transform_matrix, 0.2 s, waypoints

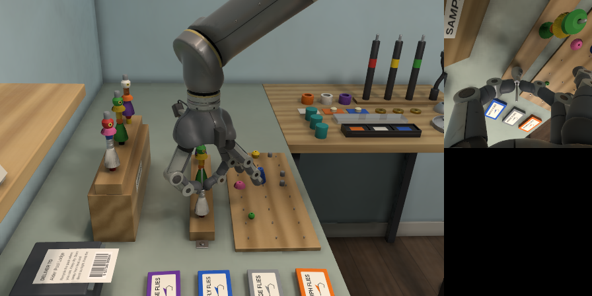R 613 151 80, 0 0 -100, -64 -77 0, 5, tips 0 -17 158, 30 110 168, 0 12 160, -30 111 167. Camera 370 827 538, 26 -85 -45, -95 -30 2
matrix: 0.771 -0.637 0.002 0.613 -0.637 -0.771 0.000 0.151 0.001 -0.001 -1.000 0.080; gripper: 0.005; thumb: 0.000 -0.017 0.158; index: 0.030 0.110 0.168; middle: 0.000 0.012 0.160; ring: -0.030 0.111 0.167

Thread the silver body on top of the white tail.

matrix: 0.771 -0.637 0.002 0.613 -0.637 -0.771 0.000 0.151 0.001 -0.001 -1.000 0.081; gripper: 0.004; ring: -0.030 0.111 0.168
